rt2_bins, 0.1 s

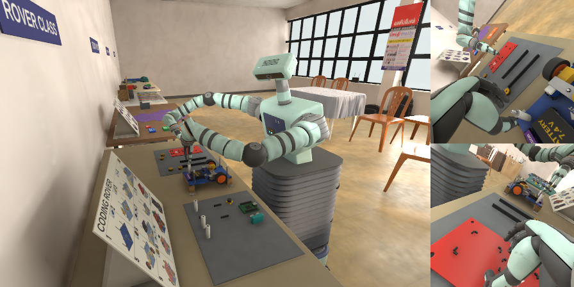R 524 -411 36, -31 0 -95, -2 100 0, 39, tips 13 4 97, 13 74 97, 5 37 63. L 584 -38 116, 1 0 -100, -1 100 0, 25, tips 13 -20 104, 21 -58 105, 5 -58 105. Base. Camera 793 930 560, -31 -88 -35, -94 34 -1

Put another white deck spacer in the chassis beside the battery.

0 128 128 128 128 128 128 134 128 128 128 128 128 128 128 128 128 129 142 133 128 128 130 161 128 128 128 128 128 128 128 128 128 128 128 128
